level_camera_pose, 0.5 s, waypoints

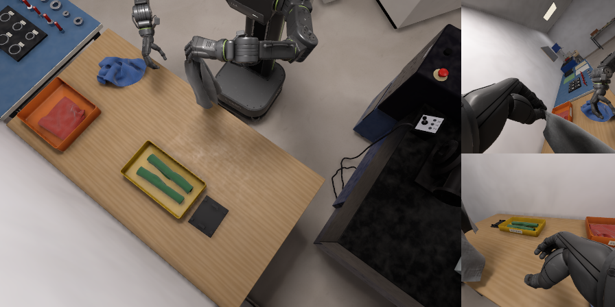R -310 1093 742, 59 71 -39, -55 0 -83, 40, tips 12 13 105, 18 65 105, 3 66 105, -10 66 102, -23 67 92. L -129 799 576, -56 82 13, 80 57 -19, 0, tips 11 -33 105, 18 -41 105, 4 -42 106, -10 -38 102, -23 -40 92. Base. Camera 2095, 0 96 28, 100 0 0
R423773435559571461445500417040t500500500i500500500m500500500r500500500l500500500 L468700394444582513580557481000t500500500i500500500m500500500r500500500l500500500 B500500500

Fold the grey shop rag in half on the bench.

R423773436559571461445500417040 Lt508462476i497522488m501513493r500499500
